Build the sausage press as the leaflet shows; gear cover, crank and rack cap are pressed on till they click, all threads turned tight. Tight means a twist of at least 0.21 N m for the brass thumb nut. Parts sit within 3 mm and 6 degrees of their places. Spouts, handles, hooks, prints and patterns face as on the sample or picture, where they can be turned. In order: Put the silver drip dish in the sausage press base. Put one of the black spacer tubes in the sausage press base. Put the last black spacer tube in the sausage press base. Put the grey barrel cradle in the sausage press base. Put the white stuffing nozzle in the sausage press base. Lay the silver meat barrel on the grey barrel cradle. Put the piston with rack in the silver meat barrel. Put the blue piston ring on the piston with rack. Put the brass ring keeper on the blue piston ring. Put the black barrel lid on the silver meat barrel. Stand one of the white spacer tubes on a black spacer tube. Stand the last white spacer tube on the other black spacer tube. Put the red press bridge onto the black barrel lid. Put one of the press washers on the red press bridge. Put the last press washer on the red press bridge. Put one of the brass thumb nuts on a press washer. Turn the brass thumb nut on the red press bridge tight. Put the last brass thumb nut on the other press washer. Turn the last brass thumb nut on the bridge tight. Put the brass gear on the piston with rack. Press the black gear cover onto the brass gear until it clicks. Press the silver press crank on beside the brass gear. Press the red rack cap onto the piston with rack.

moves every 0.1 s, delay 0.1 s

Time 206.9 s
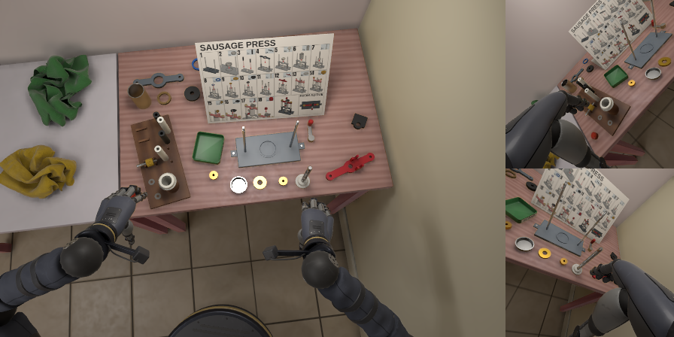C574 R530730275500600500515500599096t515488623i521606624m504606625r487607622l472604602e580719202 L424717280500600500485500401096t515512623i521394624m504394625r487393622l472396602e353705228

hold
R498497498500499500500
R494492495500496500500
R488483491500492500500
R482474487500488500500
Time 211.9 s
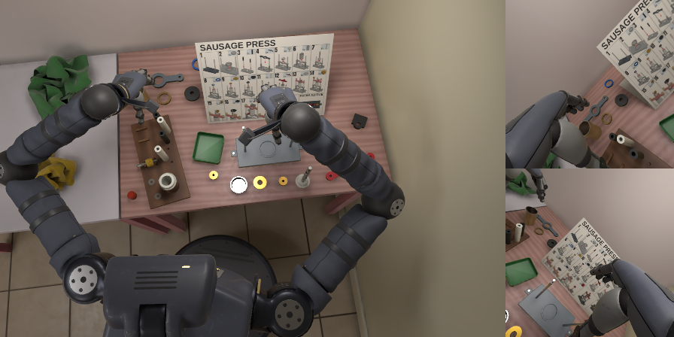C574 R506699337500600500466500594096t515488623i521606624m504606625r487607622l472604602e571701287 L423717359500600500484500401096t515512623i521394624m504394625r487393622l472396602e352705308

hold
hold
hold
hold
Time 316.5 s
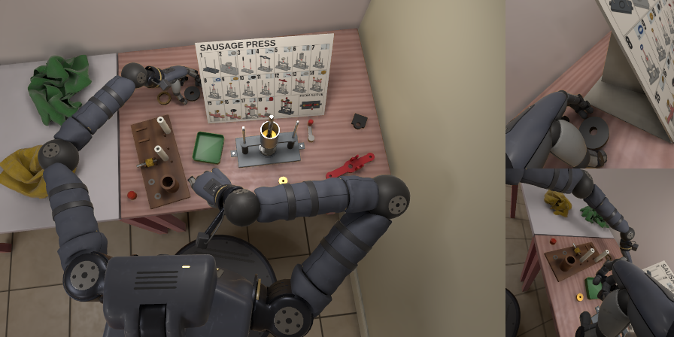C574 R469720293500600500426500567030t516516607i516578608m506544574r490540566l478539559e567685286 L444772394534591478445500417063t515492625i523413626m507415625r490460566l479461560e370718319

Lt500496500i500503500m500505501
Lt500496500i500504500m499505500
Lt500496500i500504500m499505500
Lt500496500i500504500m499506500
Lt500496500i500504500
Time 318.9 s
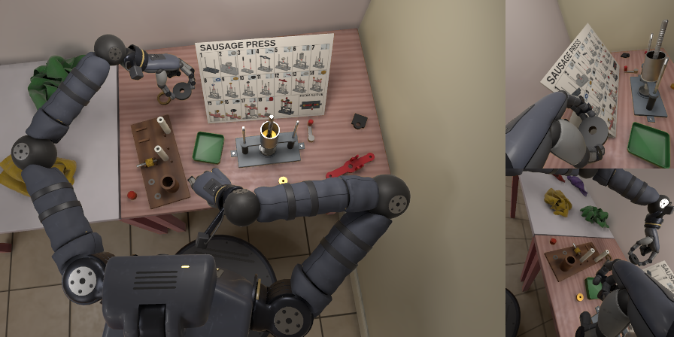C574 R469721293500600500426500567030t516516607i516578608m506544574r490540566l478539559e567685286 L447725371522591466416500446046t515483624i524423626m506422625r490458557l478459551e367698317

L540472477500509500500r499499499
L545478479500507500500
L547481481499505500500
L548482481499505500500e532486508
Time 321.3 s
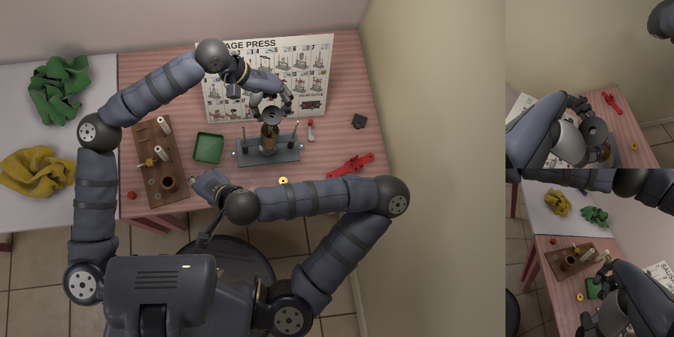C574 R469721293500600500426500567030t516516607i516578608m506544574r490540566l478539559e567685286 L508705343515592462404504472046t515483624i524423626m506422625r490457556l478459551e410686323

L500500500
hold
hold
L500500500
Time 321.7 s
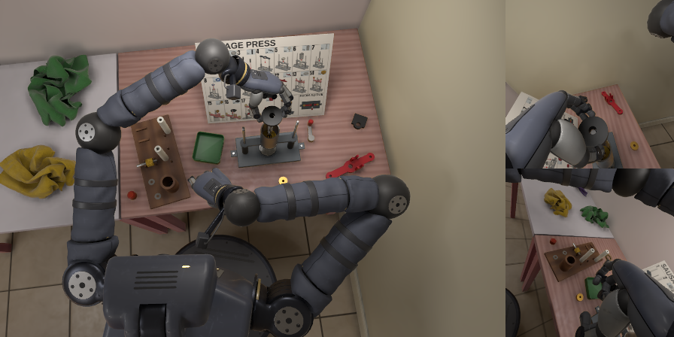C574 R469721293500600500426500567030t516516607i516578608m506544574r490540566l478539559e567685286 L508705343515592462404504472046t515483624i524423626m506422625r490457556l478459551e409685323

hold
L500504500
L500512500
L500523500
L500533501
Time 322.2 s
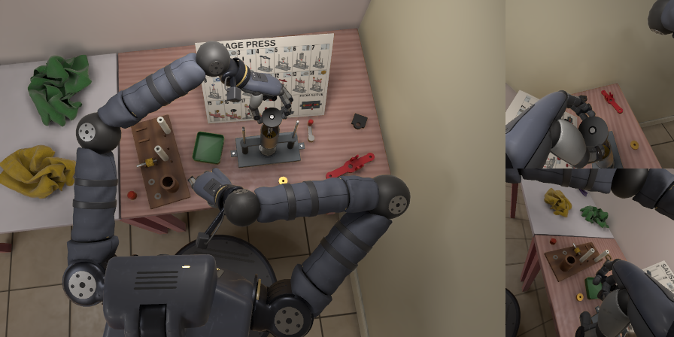C574 R469721293500600500426500567030t516516607i516578608m506544574r490540566l478539559e567685286 L508710343514592463404504472046t515483624i524423626m506422625r490457556l478459551e408688324

L500536500e491517504
L499533500e492514503
L499525500
L500518500
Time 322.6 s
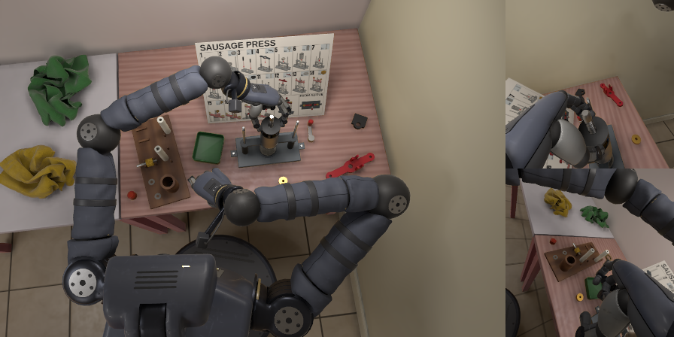C574 R469721293500600500426500567030t516516607i516578608m506544574r490540566l478539559e567685286 L508724343514591462404504472046t515483624i524423626m506422625r490457556l478459551e406695326

L500511500
L500509500
L500506500
hold
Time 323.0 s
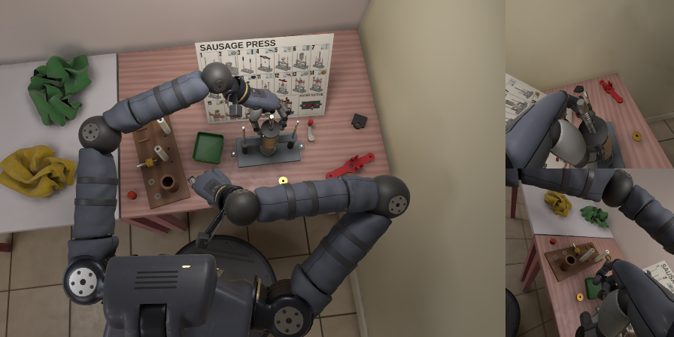C574 R469721293500600500426500567030t516516607i516578608m506544574r490540566l478539559e567685286 L508728343515591462404504472046t515483624i524423626m506422625r490457556l478459551e405697326

hold
Rt500500501i500501502m500500501
Rt501496508i501507510m499501512
Rt501487515i502517516m499511533
Rt500478515i504523513m499541547
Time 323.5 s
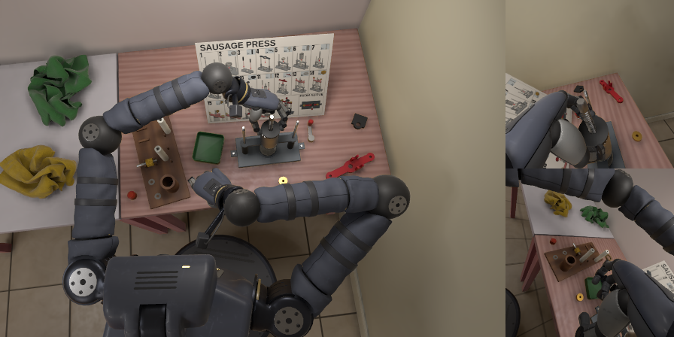C574 R469721293500600500426500567040t517511615i516587619m505544588r490540566l478539559e567685286 L508728343515591462404504472046t516483624i524422626m506422625r490457556l478459551e405697326

Rt499477508i507518506m501555537
Rt500485501i504506501
Rt499493499i504503500m501528503
hold
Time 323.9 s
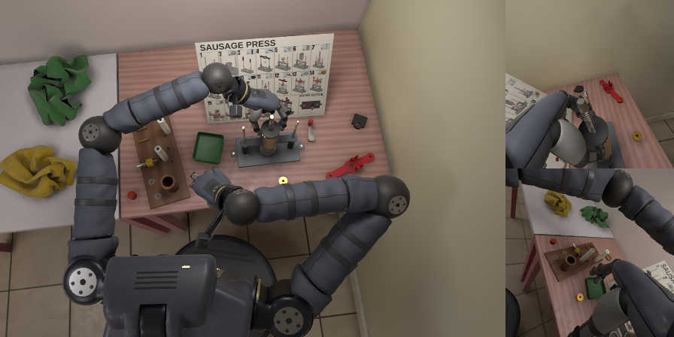C574 R469721293500600500426500567096t516488623i522604625m506600626r490540566l478539559e567685286 L508728343515591462404504472046t516483624i524422626m506422625r490457556l478459551e405697326

hold
Rm500502499 Lt499480496m500510498
R497500503t500508501i500488501m500492499 Lt499490498i499505499m500505499
R492502507500499500500t500512501i500484501m500488499 Lt501500500i500501500m500501500
R484505515t500513501i500486501m500488500 Lt500501500i500498500m500499500
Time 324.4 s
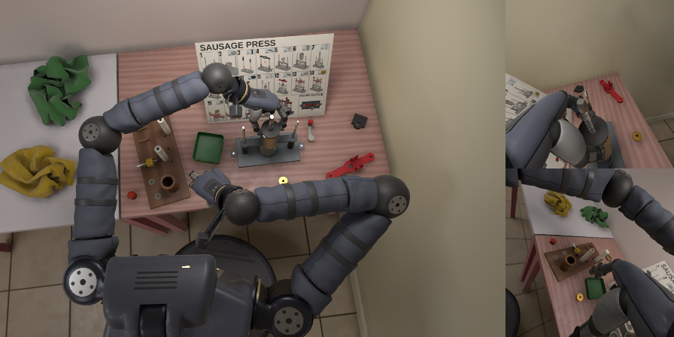C574 R468721294500600500425500567093t515492624i524599625m506601625r490540566l478539559e566685287 L508728343514592462404504472047t516484624i524422625m507422625r490457556l478459551e405697326

R475507523500498500500t500513500i500488500m500487500 Lt500502500i500497500m500497500
R468509530500497500500t500513500i500488500m500487500 Lt500503500i500496500m500496500
R464511533500497500500t500513500i500489500m500488500 Lt500508500i500493500m500492500r500501502l500501501
R463512534500497500500t500511500i500495500m500489500e467506520 L499497503t499508500i500493500m500493500r500502506l500501504
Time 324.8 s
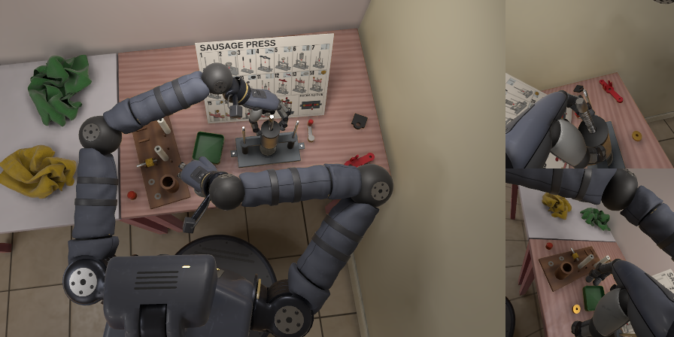C574 R457724304500600500423501564060t515509624i524582625m506585625r490540566l478539559e554687296 L508728343514592462404503472054t516487624i524418626m507418625r490457556l478459551e405697326

R463513534501497500500t500504500i500496500m500495500e467506518 L497494508r500501505l500501503
R464515534501497501500t500503500m500496500e467509516 L492489514r500501503l501501505
R464519533501497501500t499500500m500499500 L485485517501498500500r500500502l501500503
R465522532501497501500t500506499i500496499m500497499r500501498l501501499 L477481518501497501500r500500502
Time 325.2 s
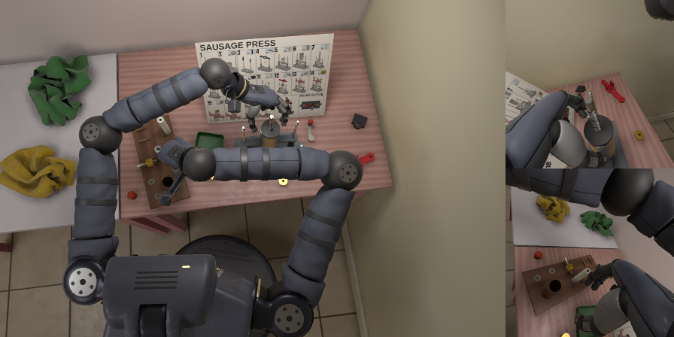C574 R444729317501600499421501561047t515515624i524577626m506577625r490540566l478539559e544690302 L507726346515591462404504472067t515494624i524413626m507412625r490459561l478460555e405697326

R467524530500497501500t500501500i500499500m500499500r500501500l501500500 L468477518501496501500r500500502l500500502e480487496
R471524527500497500500t500507500i500497500m500497500r500500499l500500499 L462475518501495501500r500500502e477487496
R476520523501497500500t500499501i500502501m500501501r500500501l500500501 L460474518501494502500r500500502e476486494
R482515517i500502500 L460474518501494502500r500500502l501500501e478486493
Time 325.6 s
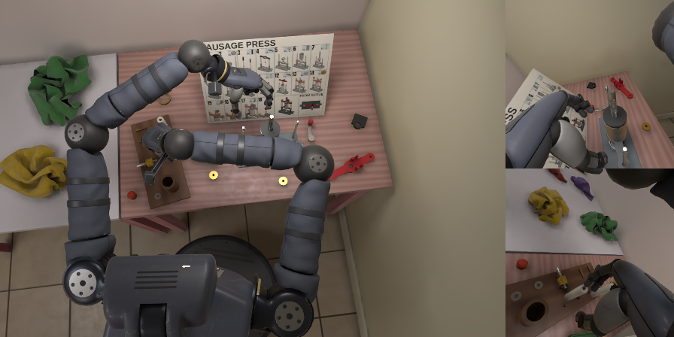C574 R429740331501600499418501557039t515520624i524574625m506575625r490540565l479539559e527698308 L492715356516592465406503465067t515494624i524412626m507412625r490459564l478460558e395691324

R488510511501499501500t500497500i500502500 L459474518502492503500r500500502
R493506506 L459474516503490504500l501501501
L458475514503488505500
L457476513503485505500e474482486
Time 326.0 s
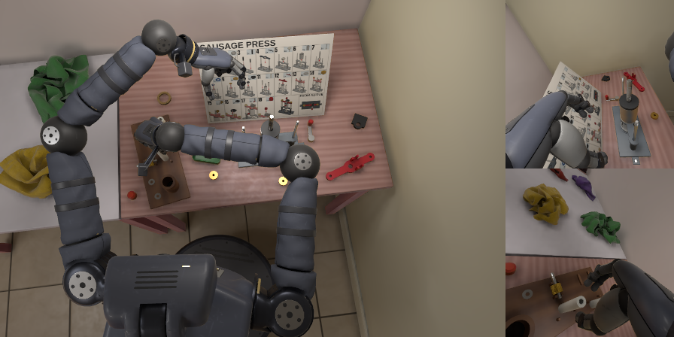C574 R424744336500600500417500555043t515518625i524576625m506576626r490541566l479539560e524700308 L477706363516594469411501455067t515494624i524412626m507412625r490459566l479460559e388686321

L456476512504483506500e473480483
L455476510504481507500e474479481
L455477509505478507500
L455477508506476508500
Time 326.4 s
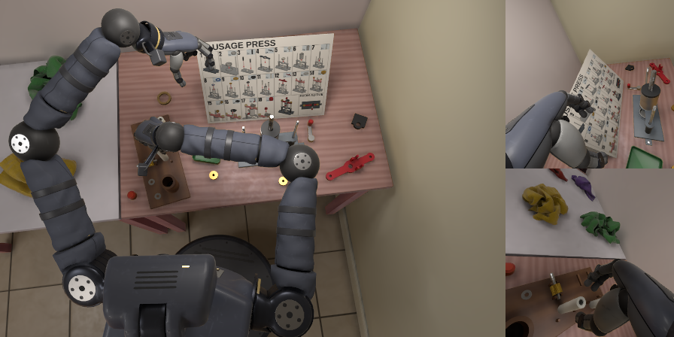C574 R424744336500600500417500555043t515518624i524576625m506576626r490541566l479539560e524700308 L456694369514597480427496431067t515494624i524412626m507412625r490459566l479461560e374676313

L455477507506475508500
L456478507505475508500
L457479507505476509500e491481481
L461481506505478508500e494482483
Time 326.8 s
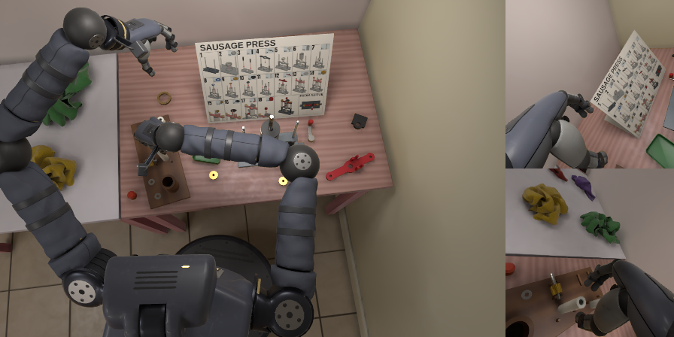C574 R424744336500600500417500555043t515518624i524576625m506576626r490541566l479539560e524700308 L436685373509599492457497410067t515494624i524412626m507412625r490459566l479461560e367669305

L468483505504482507500e497487487
L476488504503486505500e499491491
L484492503502491504500
L491495502502495502500
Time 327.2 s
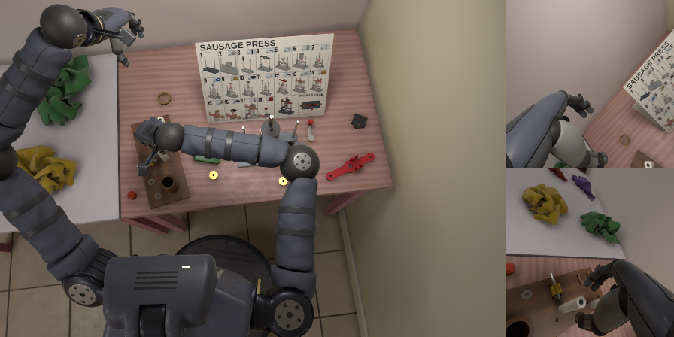C574 R424744336500600500417500555043t515518624i524576625m506576626r490541566l479539560e524700308 L424679375502600499480499402067t515494624i524412626m507412625r490459566l479461560e366665301

L497498501501498501500
hold
hold
hold
hold
